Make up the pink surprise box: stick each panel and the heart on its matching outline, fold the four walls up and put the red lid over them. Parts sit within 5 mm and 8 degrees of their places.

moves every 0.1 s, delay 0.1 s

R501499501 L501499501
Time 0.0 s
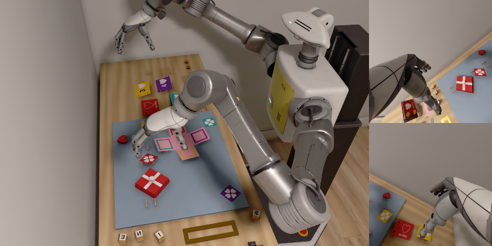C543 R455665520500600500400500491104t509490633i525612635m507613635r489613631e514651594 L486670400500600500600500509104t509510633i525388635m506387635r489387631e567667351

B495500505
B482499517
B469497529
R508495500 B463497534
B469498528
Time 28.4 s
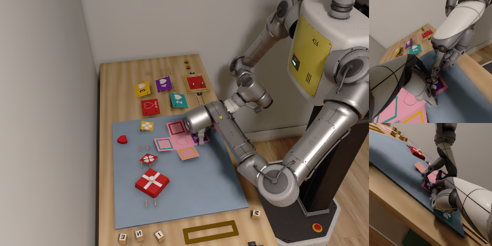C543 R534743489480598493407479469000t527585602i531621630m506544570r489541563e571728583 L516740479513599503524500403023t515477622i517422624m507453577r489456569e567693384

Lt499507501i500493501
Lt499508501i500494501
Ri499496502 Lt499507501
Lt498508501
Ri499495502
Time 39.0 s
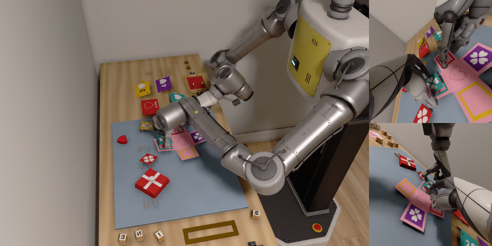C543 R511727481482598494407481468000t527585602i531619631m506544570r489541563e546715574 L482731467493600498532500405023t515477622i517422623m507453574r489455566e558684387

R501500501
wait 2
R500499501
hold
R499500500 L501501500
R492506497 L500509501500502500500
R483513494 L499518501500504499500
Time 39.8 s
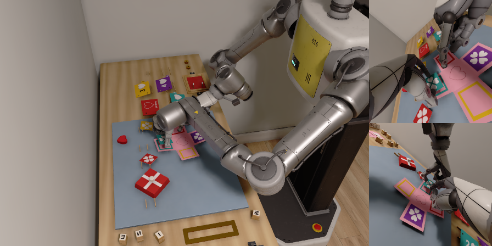C543 R511728481482598494407481468000t527585602i531619631m506544570r489541563e546715575 L482731467493600498532500405023t515477622i517422623m507453574r489455566e558684387

R479518493 L498518500501503494500
R481521494499500501500 L497513500503501490500
R485520496e500500501 L497508500504500488500
R489518497e499499501 L499505500504500488500
R494513498 L500502500503500492500
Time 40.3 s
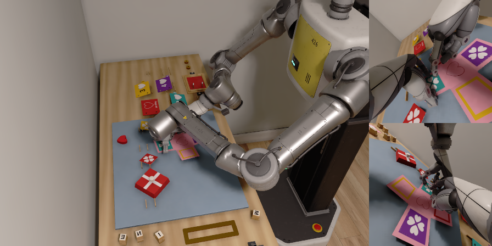C543 R501737478482598494407481468000t527585602i531619631m506544570r489541563e546715574 L480740467506600502528500404023t515477622i517422623m507453574r489455566e555685393

R498509499
R500507500
R501507500500500500500
R501504500 Lt500499500i500501500m500500502r500501502
Ri500499501 Lt499503501i499497501m500500504r500501504
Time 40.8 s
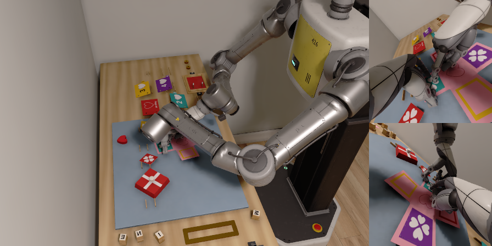C543 R499743477481598494407480469000t527585602i531620630m506544570r489541563e547715574 L481740467513599504528500404023t515477622i517422623m507453574r489455566e553684395

Ri500498501 Lt499505502i499494502m500500505r500501505
Lt499506502i499493502m500500504
Ri500497501 Lt499506501i500493501
Lt499506501i500495501
Ri500497502 Lt499506501
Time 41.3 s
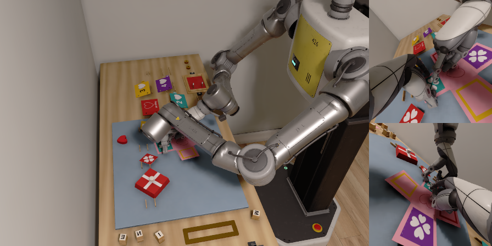C543 R499743477481598493407479469000t527585602i531620630m506544570r489541563e547716574 L481740467513599504528501404029t515480623i516416625m507453580r489456571e553684395

R500501500501500498500 Lt499507501i500497501
R499498500503500493500 L501500499
R499496500504500489500 L501499499t499506501i499498500
R499497499503500491500i500498501 L501499499
Ri500499500 Lt500502500i500501499
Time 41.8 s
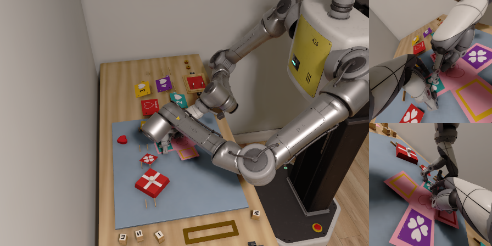C543 R499741477489599496406488468000t527585602i531619631m506544570r489541563e544714572 L481740467513599504528500404036t514486624i516413625m507453580r489456571e553684395

R501502500 Lt500501500i500502500
Lt500499500
Ri500497501 Li500502500
L500498500t500498500
L500495500
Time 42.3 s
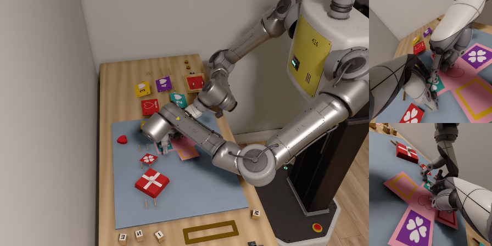C543 R499741477490599496406489468000t527585602i531619631m506544570r489541563e544714572 L481740467513599504528500404035t514486624i516416625m507453580r489456571e553684395

R501501500 L501491500t500498500
R504495501501500500500 L501487500t500498500
R508487503500500502500i500497501 L500484502500501500500
R516479506499500505500 L495480510499503502500
R524475507498500507500i500501499e503501507 L489477521498506504500
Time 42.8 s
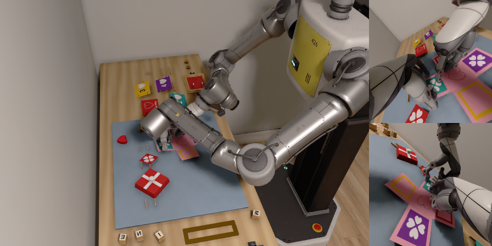C543 R501738478487599496406487468000t527585602i531616632m506544570r489541563e545714573 L480734467513599504527500404032t514483624i516416625m507453580r489456571e552682394

R523477504498500505500i500502499 L482482532498509507500
R517481499 L476490539498511509500
R519486494 L474497543497513509500
R524489492 L474503542498513509500
R522495493 L481508533499509508500
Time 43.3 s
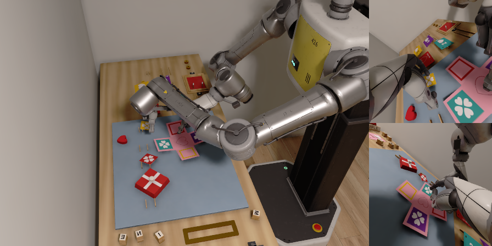C543 R512727478481598493407480469000t527585602i531618631m506544570r489541563e546715572 L468728486500600499508499400032t514483624i516416625m507453580r489456571e541675411

R516500494 L488511521499506506500
R509502496 L494508510499503504500
R504501498 L499503503500501502500
hold
hold
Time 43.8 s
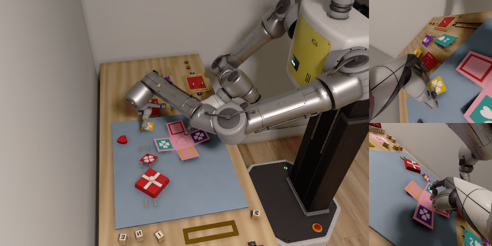C543 R517727476482598493407480469000t527585602i531618631m506544570r489541563e548717568 L462732494493600498500498400032t514483624i516416625m507453580r489456571e537674426

hold
hold
L500510500
L500520501
L501518501
L501509499500499501500
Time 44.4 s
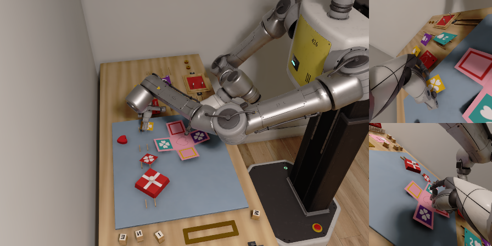C543 R517727476482598493407481469000t527585602i531618631m506544570r489541563e548717568 L462737494493600498500498400032t514483624i516416625m507453580r489456571e538676428

L502503499
L502501500
hold
hold
Lt500499499i500502499
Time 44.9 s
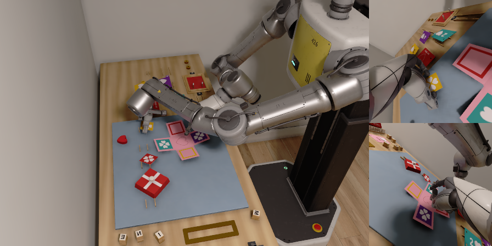C543 R517727476482598493407481469000t527585602i531618631m506544570r489541563e548717568 L462740494493600498501498400032t514483624i516416625m507453580r489456571e539678428

Lt501496498i501505498
hold
Li501504500
Lt500502501i500501500
Lt500500501i500502500m500500498r500500499
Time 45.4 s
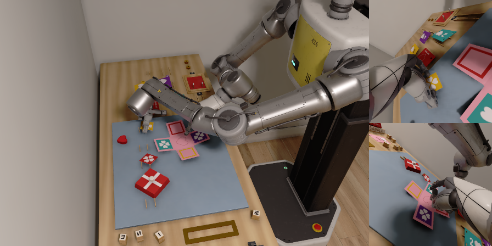C543 R517727476482598493407481469000t527585602i531618631m506544570r489541563e548717568 L462739494493600498501498400026t515480622i517421624m507453580r489456571e539678428

Lm500500497r500500497
Lt500498499i500502500m500500497
Lt500498499m500500497r500500497
Lr500499498
Lt500497500i500503500
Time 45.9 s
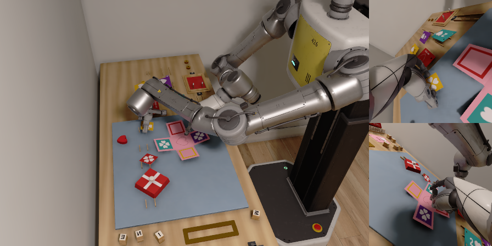C543 R517727476482598493407481469000t527585602i531618631m506544570r489541563e548717568 L462739494493600498501498400026t515480622i517422623m507453576r489456568e539678428

Lm500500499
L501498499
L501496499
R504496499 L501491499
R508493498e496497495 L503487498t500497499i500503499e498492495
R511493496 L511483491499498499500
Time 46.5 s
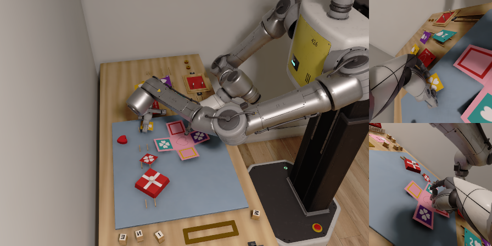C543 R518727476482598493407481469000t527585602i531618631m506544570r489541563e548717567 L462738494493600498501498400025t515479622i517423624m507453575r489455567e538677428

R513495495 L520480483498496497500
R514497494 L530482474497493495500
R514498495 L536487468496492494500
R515498495 L539491465496491494500
R515499495 L539494465496491493500
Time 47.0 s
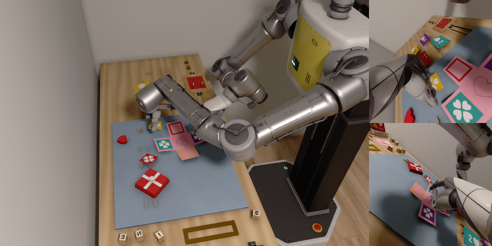C543 R524725473482598493407480469000t527585602i531618631m506544570r489541563e548718563 L473729484498600493510493401025t515479622i517423624m507453575r489455567e543676408

R514500495 L539496464496491492500
R514501496 L538498465496491492500
R514502496 L538501465496491492500
R513503496 L537504466496491493500e523498467
R509505497 L531507472497493494500
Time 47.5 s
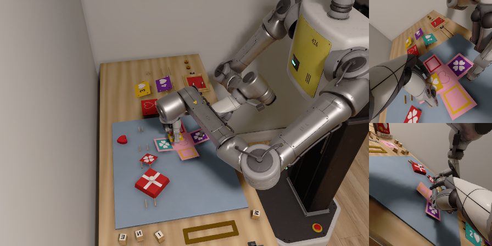C543 R532725470482598493407480469000t527585602i531618631m506544570r489541563e552721558 L496728463513598487527483405025t515479622i517423624m507453575r489455567e558677382

R505505499 L521509481498495495500
R503504501e498499501 L511507491
R501501501e497498501
hold
hold
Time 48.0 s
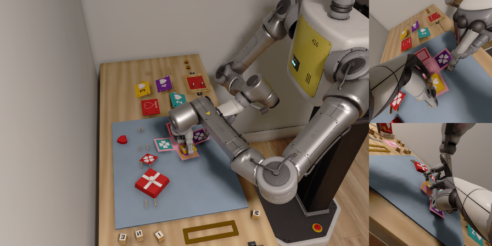C543 R534727470482598494407480469000t527585602i531618631m506544570r489541563e552722558 L504731456519597485532480407025t515479622i517423624m507453575r489455567e562678377

hold
hold
R492507498 L499510501500502499500
R482514495501500500500 L499519502501503499500
R479519494 L499519501505502501500
R481521494 L501513499510501504500
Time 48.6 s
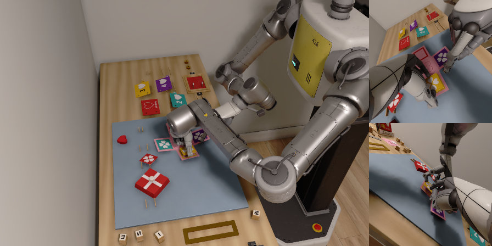C543 R529731468482598495407481468000t527585602i531618631m506544570r489541563e551721559 L504737456520597486529481406025t515479622i517423624m507453575r489455567e563681379

R486520495e498498507 L502508497513500505500
R490517497e498498506 L502504498513500505500
R493513499 L501502499508500503500
R497510500
R499507501
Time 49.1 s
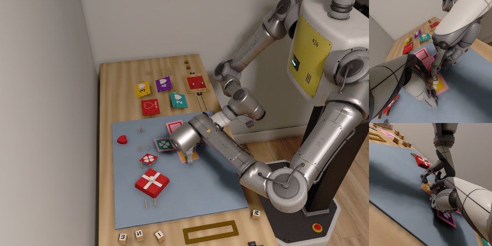C543 R522741466482598495407481468000t527585602i531618631m506544570r489541563e551721561 L504740456513599504529500404024t515479622i517423624m507453575r489455567e570686375

R500506501
R501504501 Lt500499500i500501500m500500501r500500501
Lt500502501i500496501m500500503r500501503
Lt499504501i499493501m500500505r500501504
Ri500499501 Li499492501
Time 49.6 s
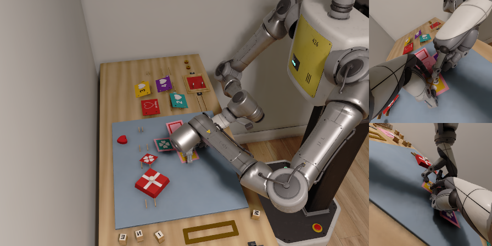C543 R522743466481598494407480469000t527585602i531620630m506544570r489541563e552721562 L504740456513599504529500404025t515479622i517422624m507453577r489456569e570686375

Lt499504501i499493501r500500502
Ri500498501 Lt499504501
Lt499504501i500496501
R500502500501500497500 Lt499505501
R499499500503500493500 L501499500
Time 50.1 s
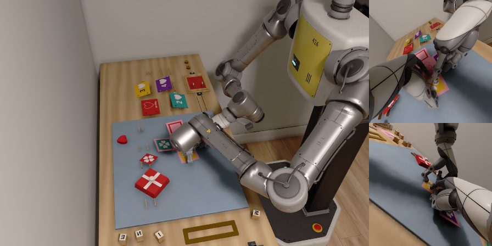C543 R522743466481598494407480469000t527585602i531620631m506544570r489541563e552721562 L504740456513599504529500404031t514482623i516415625m507453580r489456571e570686375

R499496500504500489500 L501498500
R500497500503500491500i500497502 Li500501500
Lt500500501i500502500
Lt500498500i500503500
hold
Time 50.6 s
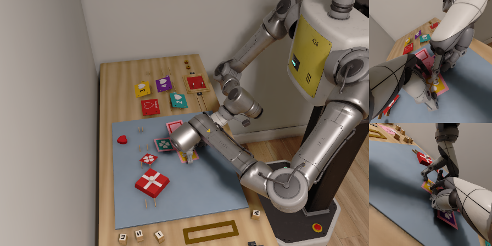C543 R522741466490599496406489468000t527585602i531619631m506544570r489541563e551720560 L504740456513599504529500404035t514485624i516414625m507453580r489456571e570686375

Lt500498499
hold
L501497501
Ri500497500 L501493501
R502499501501500499500 L500489500
R505492502501500501500i500498500 L500486500
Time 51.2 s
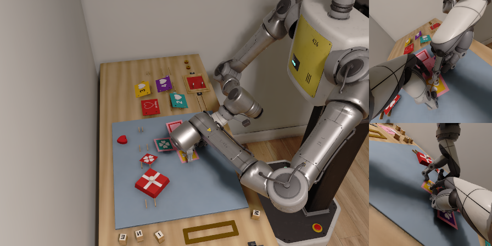C543 R522741466490599496406489468000t527585602i531619631m506544570r489541563e551720560 L504737456513599504529500404032t514483624i516416625m507453580r489456571e570685374

R512483504499500504500e497498499 L497483500500498500500
R521476507498500506500i500501500 L492481499499494501500
R517475514498500506500 L486483498497490502500
R502477521i500501500 L481487497497488502500
R486481529 L478491497497486502500
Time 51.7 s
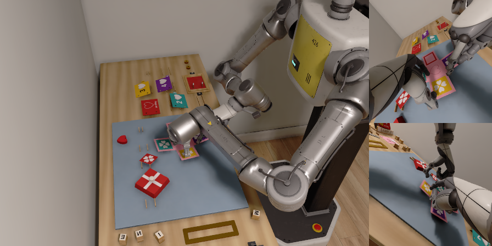C543 R528731470482598494407481468000t527585602i531618631m506544570r489541563e551721561 L499730454511599503539498408032t514483624i516416625m507453580r489456571e568682373

R477485536e490486536 L477494497496486502500
R474489542e492484544 L478496497496486502500
R474492544e497483548 L478497497496486502500
R474494543e501483548 L478498497495486502500
R474495543e504481548 L478498497495486502500
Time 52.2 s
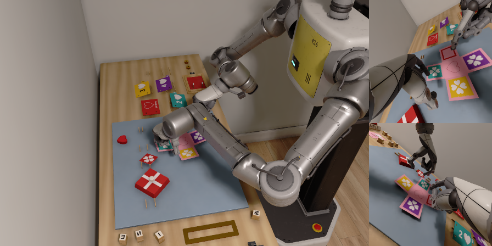C543 R515725490482598494407481468000t527585602i531618631m506544570r489541563e548714581 L486727452509600499561494421032t514483624i516416625m507453580r489456571e565681376

R474497544e507479548 L478500496496485502500
R474498543e509477546 L478501496496485501500
R474500543e511477544 L478503496495486501500
R473502543e513476541 L478504496495486501500
R477505538e514480534 L481507496496487501500
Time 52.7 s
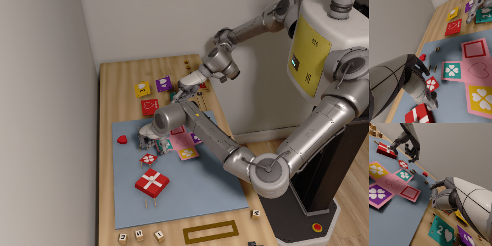C543 R499724516482598494407481468000t527585602i531618631m506544570r489541563e553700611 L472728449509599493582489444032t514483624i516416625m507453580r489456571e558681385

R483508529e512486524 L485509497497490501500
R491508517 L491508498498494501500
R497503507 L497504498
R500500501 L501501499499500500500
hold
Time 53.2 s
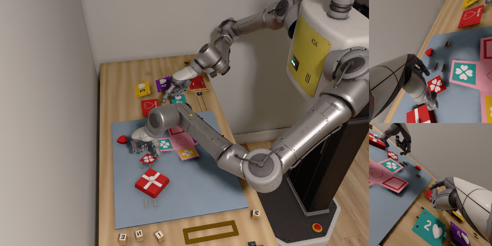C543 R493727524482598494407481468000t527585602i531618631m506544570r489541563e557696618 L467732448509599490587487453032t514483624i516416625m507453580r489456571e556683388

hold
L501499500
hold
R501499498
hold
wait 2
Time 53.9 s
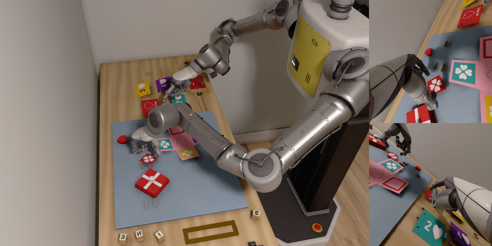C543 R493727524482598494407481468000t527585602i531618631m506544570r489541563e557696618 L467732448509599490587487453032t514483624i516416625m507453580r489456571e556682389

L501510500500499501500
L501520500
L501518500
L501510499
hold
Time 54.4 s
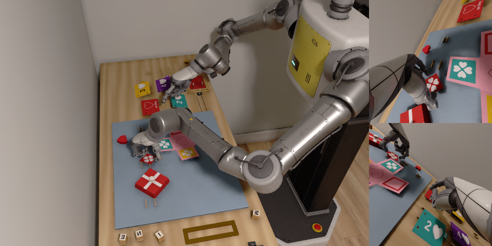C543 R493727524482598494407481468000t527585602i531618631m506544570r489541563e557696618 L467738449509599490588487453032t514483624i516416625m507453580r489456571e557686390

L501501499
Li500501498
Lt501496499i501504499
Li501505499
Li501505500
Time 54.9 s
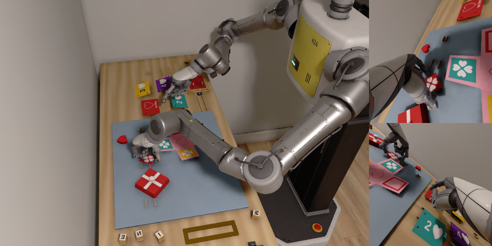C543 R493727524482598494407481469000t527585602i531618631m506544570r489541563e557696618 L467739448509599490588488453031t514482623i516417624m507453580r489456571e557686390

Lt500501501i500501500
Lt500500501i500502499m500500498r500500498
Lt500499500i500502499m500500497r500500497
Lt500498499m500500497r500500497
L501499500m500500497r500500497
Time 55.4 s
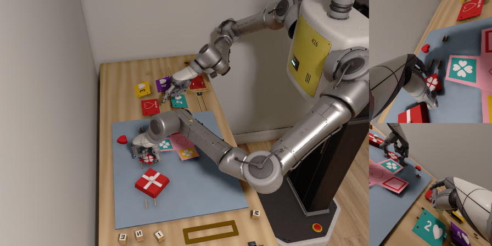C543 R493727524482598494407481468000t527585602i531618631m506544570r489541563e557696618 L467739448509599490588488453028t514481623i517421623m507453578r489456570e557686390

Lt500498499
hold
Lt500498499i500502500
L501498500
R502498499 L501495499t500498500i500502500m500500499r500499500
